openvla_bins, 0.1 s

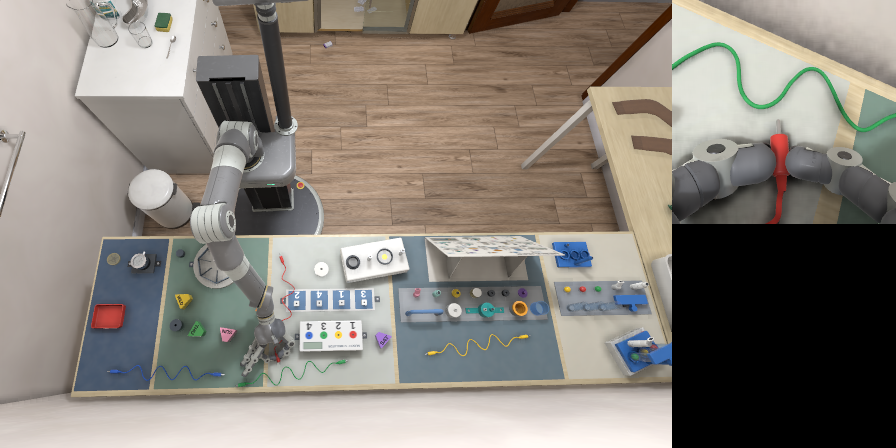R -226 513 1391, 14 92 35, -92 26 -30, 6, tips 0 -18 158, 30 125 157, 0 11 161, -30 123 159. Base. Camera 2279, 3 -33 -94

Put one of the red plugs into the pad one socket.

128 128 128 128 128 128 0 128 133 125 128 125 131 128 121 123 128 125 130 128 128 128
